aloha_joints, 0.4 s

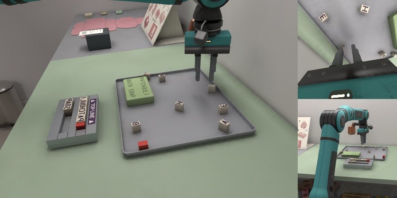R joints -8 21 77 0 82 -77, 861 110 65, -1 0 -100, -100 9 1, 26. Camera 769 -464 349, -10 85 -52, 99 7 -8
[-0.137, 0.366, 1.351, 0.000, 1.424, -1.344, 0.24]

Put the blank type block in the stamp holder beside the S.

[-0.141, 0.408, 1.312, -0.002, 1.415, -1.320, 0.24]
